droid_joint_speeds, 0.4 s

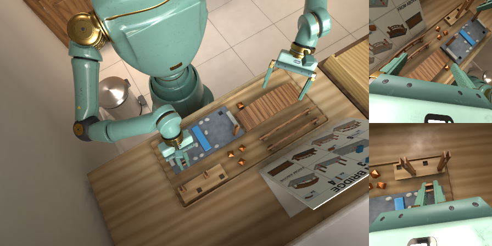R joints 68 34 -65 111 74 -117 -85, 562 -160 110, 55 -9 -83, 8 -99 16, 16. L joints 82 70 -66 115 -107 72 -29, 512 250 203, 39 -48 -79, -78 -62 -1, 110. Torso joints 292. Base. Camera 715 -136 923, -34 6 -94, 45 89 -11

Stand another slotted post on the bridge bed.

[-0.26, 0.29, 0.10, 0.33, -0.49, 0.52, -0.04, 1.00, 0.00, 0.00, 0.00, 0.00, 0.00, 0.00, 0.00, 0.00, 0.000, 0.000, 0.000, 0.000]
